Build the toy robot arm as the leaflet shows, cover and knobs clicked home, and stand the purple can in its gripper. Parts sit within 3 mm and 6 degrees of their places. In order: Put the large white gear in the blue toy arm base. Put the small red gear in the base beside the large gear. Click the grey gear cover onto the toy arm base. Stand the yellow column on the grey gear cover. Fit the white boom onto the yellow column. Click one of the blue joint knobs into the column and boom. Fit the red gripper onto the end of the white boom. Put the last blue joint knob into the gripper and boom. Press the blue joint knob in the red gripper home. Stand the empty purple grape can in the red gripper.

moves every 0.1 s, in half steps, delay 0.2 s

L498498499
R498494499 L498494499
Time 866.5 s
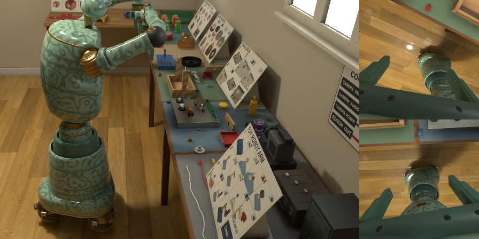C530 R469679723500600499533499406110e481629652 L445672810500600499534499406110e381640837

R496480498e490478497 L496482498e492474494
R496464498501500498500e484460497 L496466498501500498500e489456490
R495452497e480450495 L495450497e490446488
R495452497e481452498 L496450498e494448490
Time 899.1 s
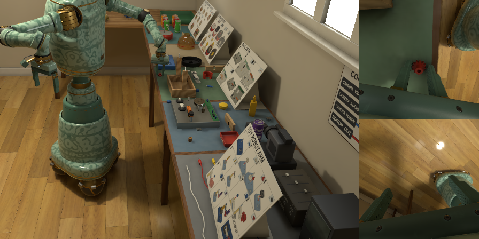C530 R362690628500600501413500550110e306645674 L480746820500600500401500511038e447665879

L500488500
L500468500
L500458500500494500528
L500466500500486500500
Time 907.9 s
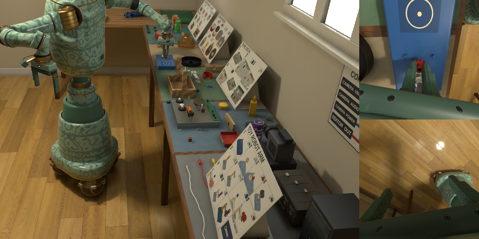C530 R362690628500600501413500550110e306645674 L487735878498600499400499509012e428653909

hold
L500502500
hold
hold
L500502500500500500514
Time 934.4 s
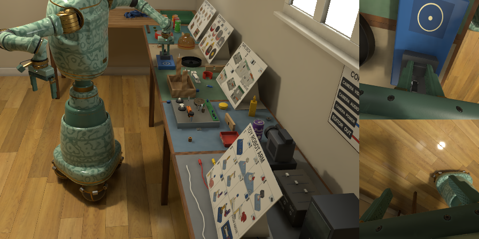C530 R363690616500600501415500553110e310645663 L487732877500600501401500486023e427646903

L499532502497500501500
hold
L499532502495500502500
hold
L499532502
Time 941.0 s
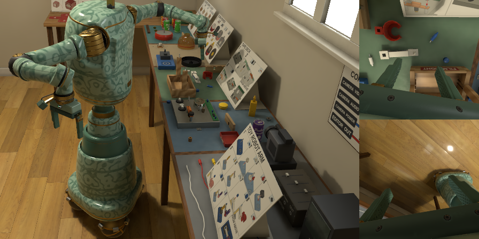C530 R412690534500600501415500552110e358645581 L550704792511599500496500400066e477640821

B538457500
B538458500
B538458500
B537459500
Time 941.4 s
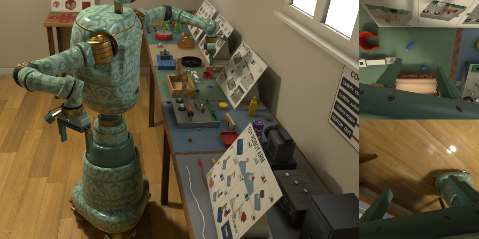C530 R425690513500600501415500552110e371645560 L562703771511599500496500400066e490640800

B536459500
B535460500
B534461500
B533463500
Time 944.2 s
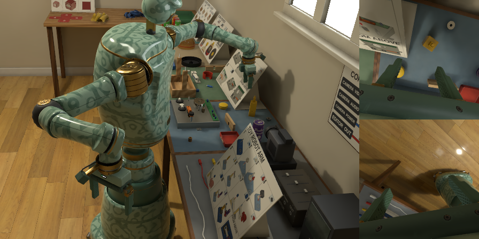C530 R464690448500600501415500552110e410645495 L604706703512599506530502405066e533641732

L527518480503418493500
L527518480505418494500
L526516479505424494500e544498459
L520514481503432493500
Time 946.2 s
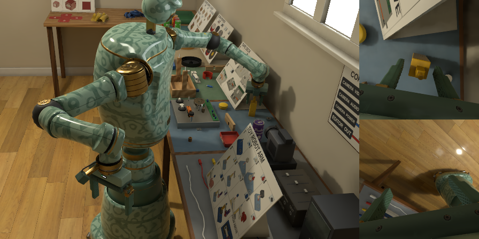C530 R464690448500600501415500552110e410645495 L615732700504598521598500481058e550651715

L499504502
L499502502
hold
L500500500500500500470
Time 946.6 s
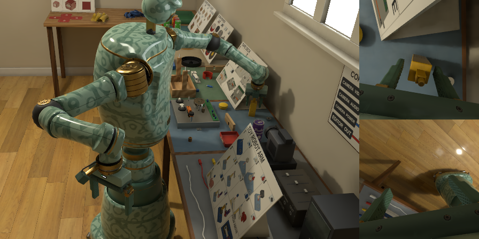C530 R464690448500600501415500552110e410645495 L614733700504598521598499481058e550652714

L500498500
hold
hold
hold
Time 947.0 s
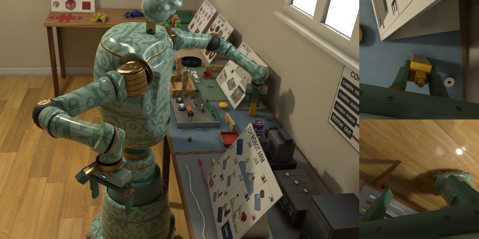C530 R464690448500600501415500552110e410645495 L615734701504598521598500481033e550652714

L500500500500500500493
L500500500500500500504
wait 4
L497476496
L495452491500502500500
L492430489500508500500
L487422489499518502500
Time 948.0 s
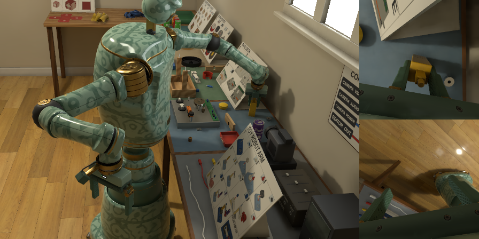C530 R464690448500600501415500552110e410645495 L614730700505598521598499481033e549649716

L486426493499544502500e478464532
L485438495499572502500
L479438497501584503500
L478434496501586503500
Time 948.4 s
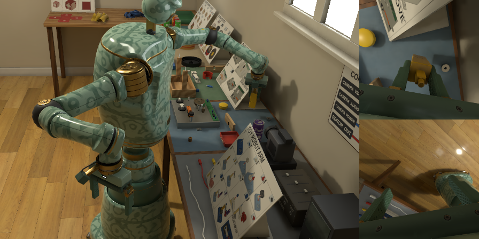C530 R464690448500600501415500552110e410645495 L612715698509598519591499458033e544642723

L476432495499586502500
L476430495499588502500
L475434497500582500500
L478440496500572500500
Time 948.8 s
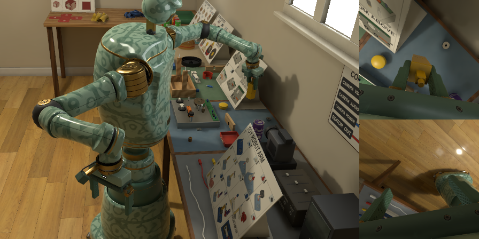C530 R464690448500600501415500552110e410645495 L607701697519598510548500412033e534639731

L484454497501556503500
L488468497501540503500
L495484497499522502500
L497494501
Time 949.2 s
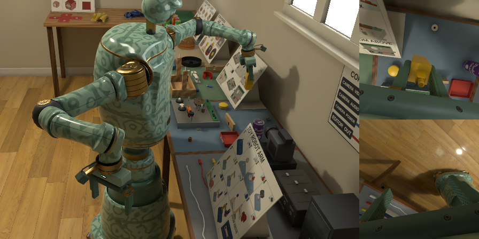C530 R464690448500600501415500552110e410645495 L603690696521598501502500400033e529637735

L499498502500500500500
hold
hold
B499501500
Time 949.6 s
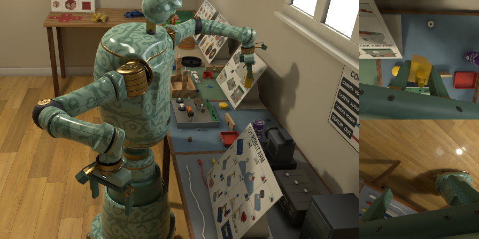C530 R464690448500600501415500552110e410645495 L602689696521598499496500400033e528637735

B498503500
B496505500
B494508500
B492510500
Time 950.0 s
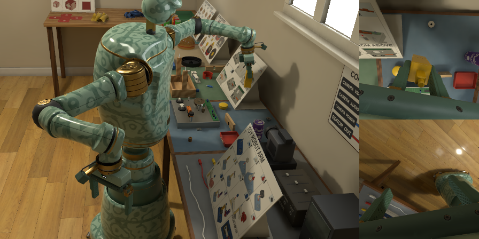C530 R463690449500600501415500552110e409645496 L601689697521598499496500400033e528637736

B490512500
B488514500
B486516500
B484519500
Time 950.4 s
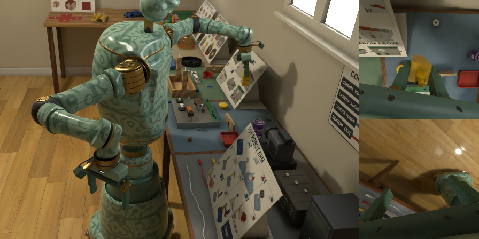C530 R460690455500600501415500552110e406645502 L598689703521598499496500400033e525637742

B483521501
B482523501
B480524500
B478526500
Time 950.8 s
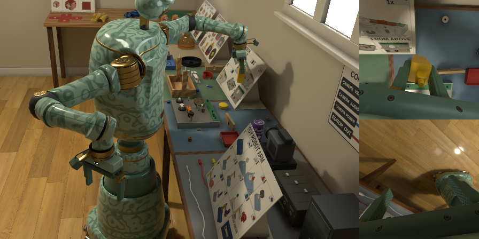C530 R455690465500600501415500552110e401645512 L593689713521598499496500400033e519637752

B477528500
B475530500
B474532500
B473533501
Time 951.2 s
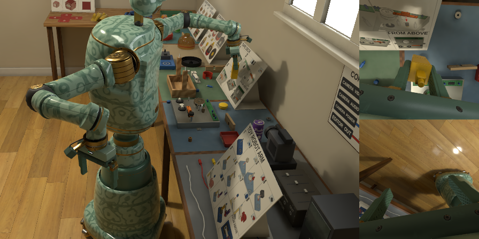C530 R447690478500600501415500552110e393645525 L585689727521598499496500400033e511637765

B472535501
B470536500
B469537500
B469538500
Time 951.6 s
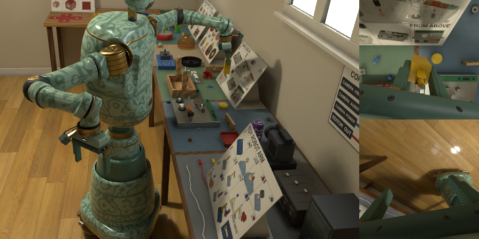C530 R439690495500600501415500552110e384645542 L576689744521598499496500400033e502637782

B468539500
B467540501
B466541501
B466541500
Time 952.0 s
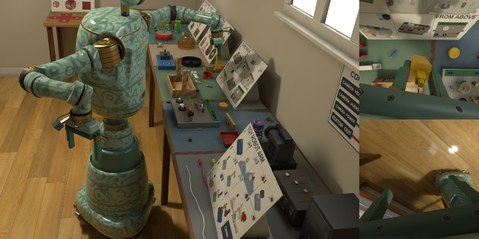C530 R429690514500600501415500552110e374645561 L566689763521598499496500400033e492637801

B466541500
B465542501
B465543501
B465543500
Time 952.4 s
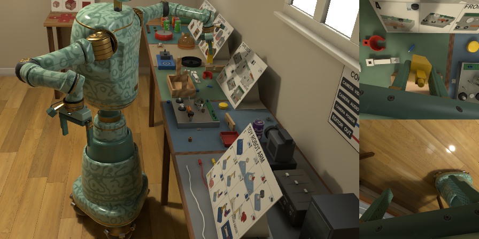C530 R417690534500600501414500552110e363645581 L554689783521598499496500400033e480637822

B465543500
B465542501
B465543501
B466542500
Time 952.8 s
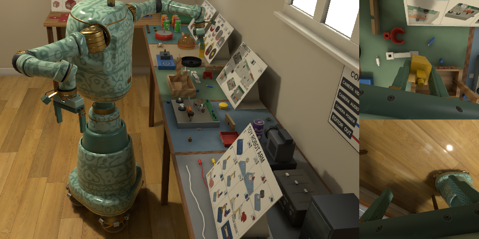C530 R406690555500600501414500552110e352645602 L543689804521598499497500400033e469637842

B465542500
B466541500
B467541500
B468539501
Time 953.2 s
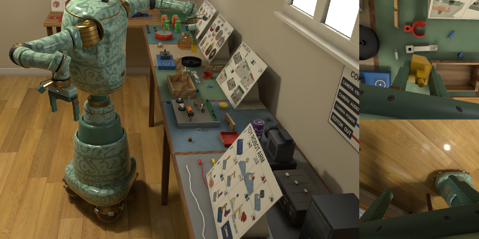C530 R395690575500600501414500552110e341645622 L531689825521598499497500400033e457637863

B468539501
B469537500
B470536500
B471535501
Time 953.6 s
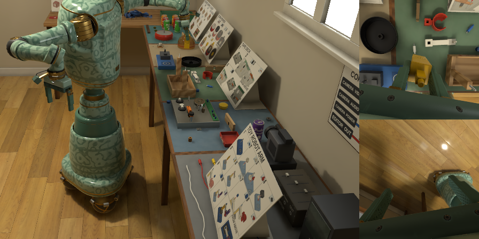C530 R385690594500600501414500552110e331645641 L521689844521598499497500400033e447637882

B472534501
B473533500
B475531500
B476529500
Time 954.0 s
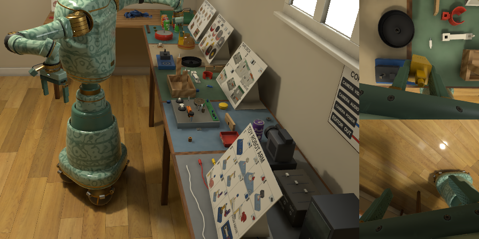C530 R376690611500600501414500551110e321645657 L512689861521598499497500400033e437637898

B478527500
B479525500
B480524500
B482522500
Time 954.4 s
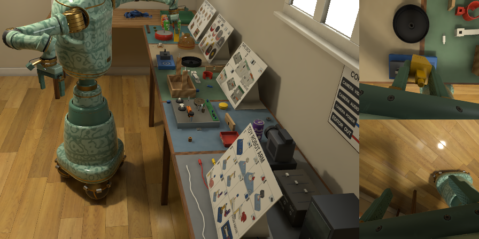C530 R369690624500600501414500551110e314645671 L504689874521598499497500400033e430637912

B484520501
B486517501
B487515500
B489514500
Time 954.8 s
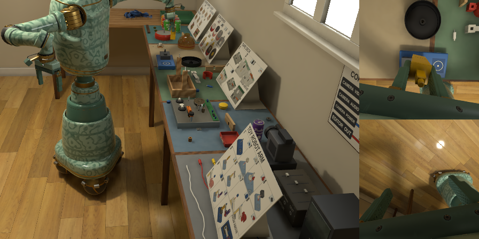C530 R363690634500600501414500551110e309645680 L499689884521598499497500400033e424637922

B491512500
B492509500
B494507500
B496504500
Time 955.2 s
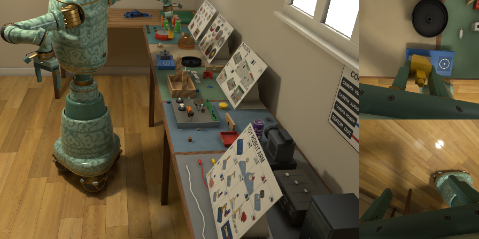C530 R360689640500600501414500551110e306645686 L495689890521598499497500400033e421637927

hold
hold
hold
hold
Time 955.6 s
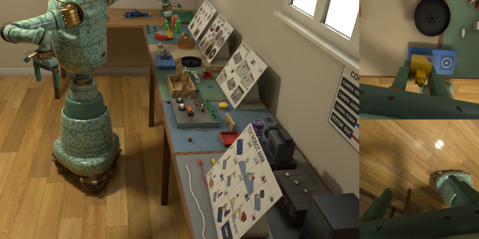C530 R359690641500600501414500551110e305645687 L495689891521598499497500400033e420637929

hold
L496506498500516500500
L493512497500534500500
L489520495500552500500
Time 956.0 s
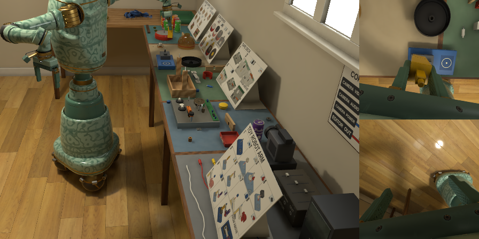C530 R359690641500600501414500551110e305645687 L494689891521598498492500400033e420637929

L486526493499568502500
L484532492499578502500
L482534491499582502500
L482534491500584500500
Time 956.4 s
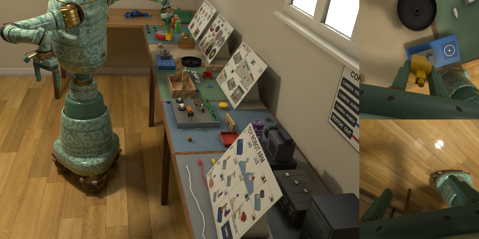C530 R359690641500600501414500551110e305645687 L492695889518598489448500415033e418639930

L481532493500584500500
L481530493499580502500
L485526495499572502500
L488520497500556500500
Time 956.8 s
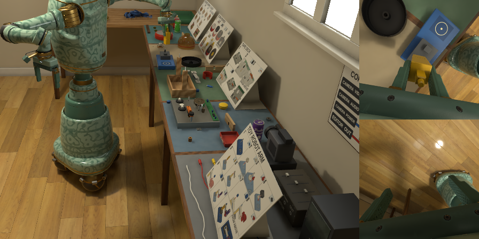C530 R359690641500600501414500551110e305645687 L488702888508598481408499460033e418641930

L490514497500538500500
L494506499500520500500
hold
L500500500
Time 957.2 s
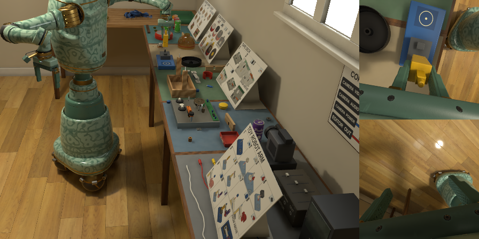C530 R359690641500600501414500551110e305645687 L486705887502598479401500489033e419642929

hold
L500502500
L497512501498500499500
L497522501496500498500
L499522502
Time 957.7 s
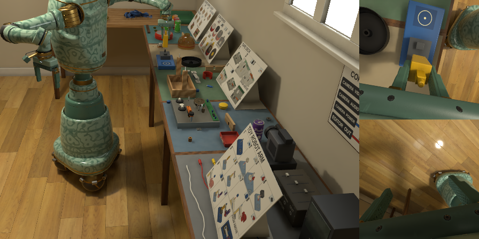C530 R359690641500600501414500551110e305645687 L486707887502598478401500489033e419643929

L499518502
L500516500
L500518500
L499524502500502500500
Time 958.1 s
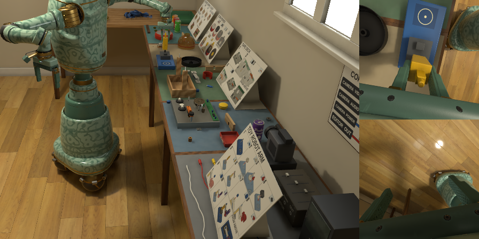C530 R359690641500600501414500551110e305645687 L486711887503597477401500489033e419644929

L499528502
L499522502
L498516499
L498508499
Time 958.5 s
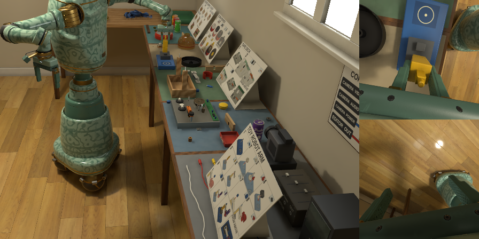C530 R359690641500600501414500551110e305645687 L486716887503597477401500490033e420645928

hold
hold
L499500502499500502513
hold
hold
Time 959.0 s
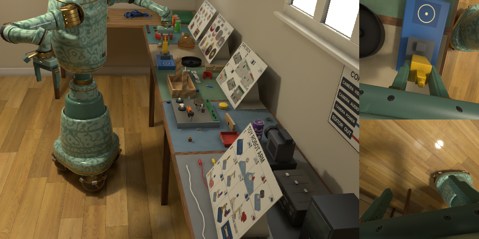C530 R359690641500600501414500551110e305645687 L486718887503597477401500490033e420646928

hold
L500494500
L498478504
L497458510
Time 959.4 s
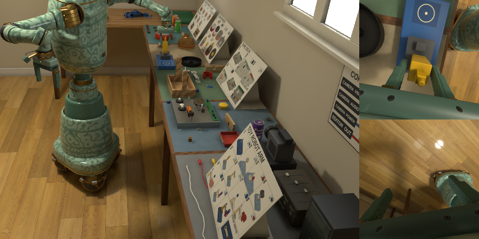C530 R359690641500600501414500551110e305645687 L486717887502597477401500490046e420646928

L498432517
L502418514503498499509
L519438474513492502500e532482484
L540472431522486504514
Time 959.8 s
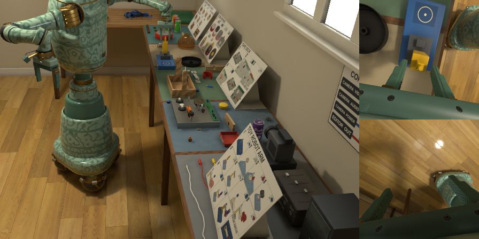C530 R359690641500600501414500551110e305645687 L486704890503597477401500489048e417642930

L549492413526484506500
L544498419524484505504
L531498440519488502500
L520498459513492502500
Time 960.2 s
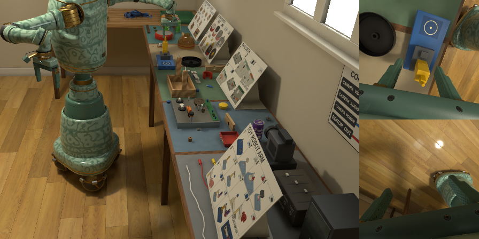C530 R360690641500600501414500551110e305645687 L494701874500600494402499479066e434641919

L510498480
L503500493
L500500500501500498500
hold
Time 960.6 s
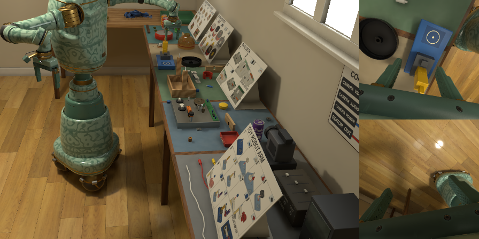C530 R359690641500600501414500551110e305645687 L497701869499600500403499475066e440641913

hold
hold
B503498500
B508494500
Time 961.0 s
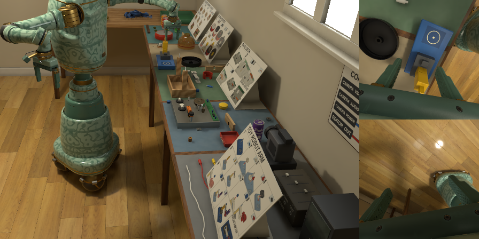C530 R359690641500600501414500551110e305645687 L497701868500600500403500475066e440641913

B513489499
B518485499
B523482499
B526479498
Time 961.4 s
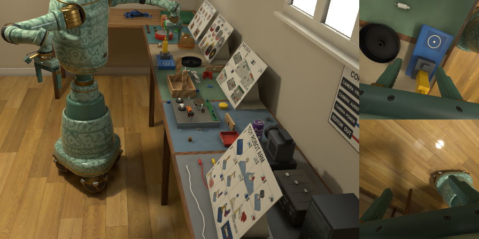C530 R363690636500600501414500551110e309645682 L501701863500600500403500475066e444641908

B529476498
B531474498
B532473498
B532474498
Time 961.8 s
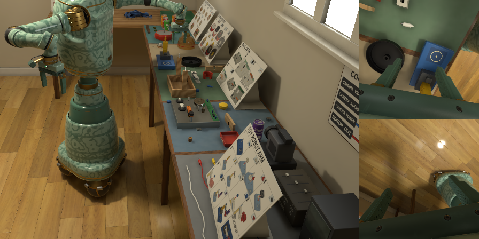C530 R373690624500600501415500552110e318645670 L512701850500600500403500476066e455641896

B532475498
B530476498
B526479499
B522482499
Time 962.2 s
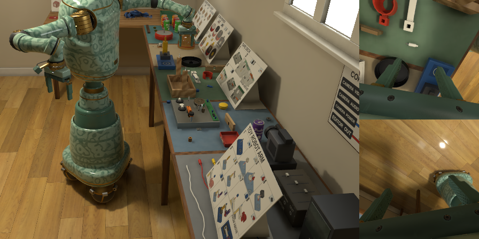C530 R383690611500600501415500552110e329645658 L524701836500600500403500476066e467641882

B517486499
B512490499
B507494500
hold
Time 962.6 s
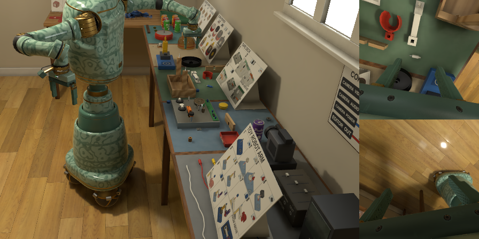C530 R389690603500600501415500553110e335645650 L530701828500600500403500476066e473641874

hold
hold
hold
L500500500
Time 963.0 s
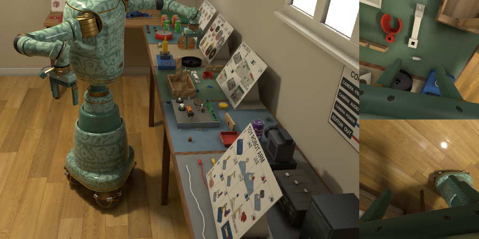C530 R389690603500600501415500553110e335645650 L530701828500600500403500476066e474641874

hold
hold
L504522500
L509546500
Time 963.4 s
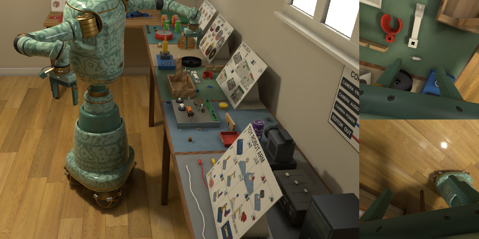C530 R389690603500600501415500553110e335645650 L530701828500600500403500476066e474641874

L513574500
L518592500
L520600501
L520596501498502499500
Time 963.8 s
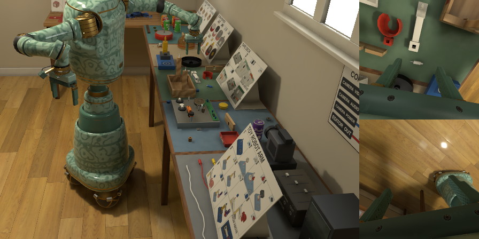C530 R389690603500600501415500553110e335645650 L533715828500600500403500476066e476648870

L515576501
L510552503
L506526501501500498500
hold
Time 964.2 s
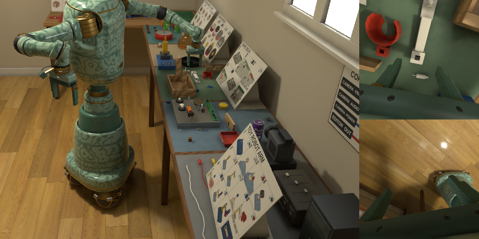C530 R389690603500600501415500553110e335645650 L537732828500600500403499477066e477656865

L500500500
hold
L499502502500500500490
L499516502
